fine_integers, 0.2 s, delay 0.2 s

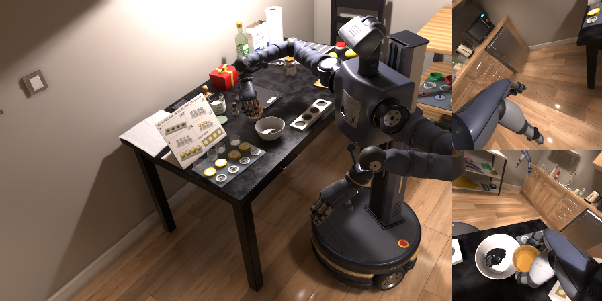R 393 -334 888, -14 16 -98, 41 91 9, 56, tips 15 10 124, 21 81 125, 4 82 125, -12 76 121, -28 77 109. L 431 400 940, 0 0 -100, -99 17 0, 96, tips 15 12 123, 21 -106 124, 4 -106 125, -13 -107 122, -28 -104 102. Base. Camera 875 1123 1875, -16 -77 -61, -94 31 -15
39320,-33405,88790,-6093,-29049,-1869,5626,1502,1026,12416,2105,8115,12519,398,8189,12516,-1220,7632,12102,-2773,7711,10922,43062,39992,94009,20230,-24032,12,9600,1512,1200,12309,2107,-10568,12423,400,-10622,12529,-1251,-10688,12155,-2813,-10440,10220,0,0,0

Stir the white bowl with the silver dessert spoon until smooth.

39949,-38397,89985,-12063,-27016,-2445,4140,1535,2786,12223,2087,7166,12430,400,7425,12405,-1271,7443,12055,-2770,7750,10921,43047,39998,94023,20234,-24035,16,9600,1512,1200,12309,2107,-10568,12423,400,-10622,12529,-1251,-10688,12155,-2813,-10440,10220,-1,2,-2
